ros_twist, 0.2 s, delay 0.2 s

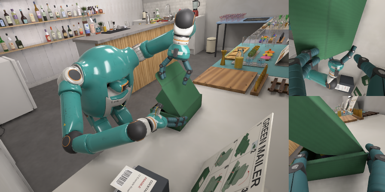R 528 2 870, -13 95 -27, 99 10 -13, 126, tips 0 -77 145, 12 74 147, -12 74 147. L 526 39 1033, -13 -14 -98, 95 26 -17, 80, tips 0 49 146, 12 -49 147, -12 -48 147. Base. Camera 952 -505 1326, -67 58 -47, 69 72 -11

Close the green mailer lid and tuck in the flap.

right_twist: {linear: {x: 0.000, y: 0.000, z: 0.000}, angular: {x: 0.00, y: 0.00, z: 0.00}}
right_gripper: {position: 0.126}
right_thumb: {thumb_x: 0.000, thumb_y: 0.005, thumb_z: 0.001}
right_index: {index_x: 0.000, index_y: 0.000, index_z: 0.000}
right_middle: {middle_x: 0.000, middle_y: 0.000, middle_z: 0.000}
left_twist: {linear: {x: -0.090, y: -0.013, z: -0.025}, angular: {x: 0.02, y: -0.04, z: -0.23}}
left_gripper: {position: 0.081}
left_thumb: {thumb_x: 0.000, thumb_y: 0.000, thumb_z: 0.000}
left_index: {index_x: 0.000, index_y: 0.005, index_z: -0.002}
left_middle: {middle_x: 0.000, middle_y: 0.000, middle_z: 0.000}
cmd_vel: {linear: {x: 0.000, y: 0.000}, angular: {z: 0.00}}
